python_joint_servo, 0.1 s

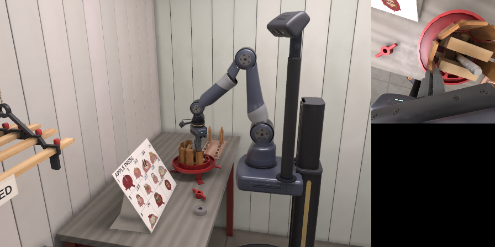R joints -2 18 113 0 49 -34, 382 9 181, 1 0 -100, 59 -81 0, 5. Torso joints 577. Base. Camera 20 1513 817, 26 -92 -31, -96 -26 -3
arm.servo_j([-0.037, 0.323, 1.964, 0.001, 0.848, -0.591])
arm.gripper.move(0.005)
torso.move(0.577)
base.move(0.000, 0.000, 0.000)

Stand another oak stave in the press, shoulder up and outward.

arm.servo_j([-0.039, 0.337, 1.969, 0.000, 0.828, -0.588])
arm.gripper.move(0.000)
